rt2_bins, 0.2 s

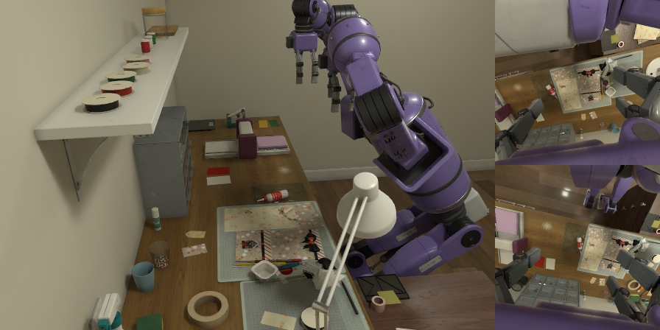R 374 -180 488, -1 0 -100, 0 100 0, 128. L 327 109 480, -1 0 -100, 0 100 0, 128. Camera 681 1264 869, -6 -89 -45, -100 8 -3

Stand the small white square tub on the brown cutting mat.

0 127 128 125 128 126 128 0 129 128 124 128 129 128 0
